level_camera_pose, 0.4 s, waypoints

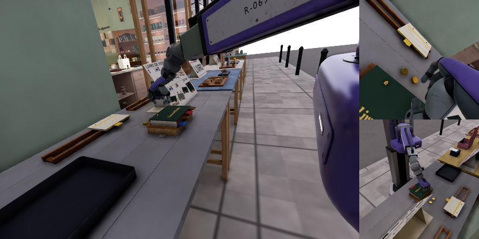R -112 214 702, 4 100 7, -93 1 38, 17, tips 17 22 104, 17 74 105, 6 36 86, -8 32 78, -18 32 70. Base. Camera 1107, -5 39 92, 99 12 0
R472553426504600507407501538017t500500500i500500500m500500500r500500500l500500500 B500500500

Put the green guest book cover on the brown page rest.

R483554417508599512407503538017i500501500m499500501r500500499
